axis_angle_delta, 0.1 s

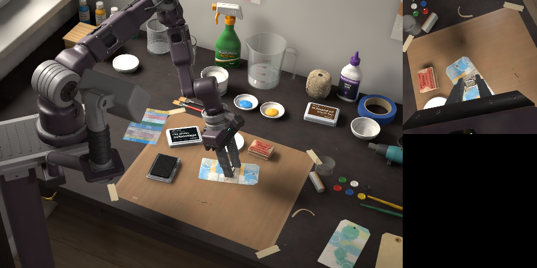R 530 -67 23, 21 -26 -94, -78 -63 0, 33. Camera -18 -1192 1297, 28 68 -68, 94 -35 3

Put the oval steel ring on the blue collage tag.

position: 0.0 0.1 -0.4; rotation: 0.78 -0.56 0.29 0.2; gripper: 2.7
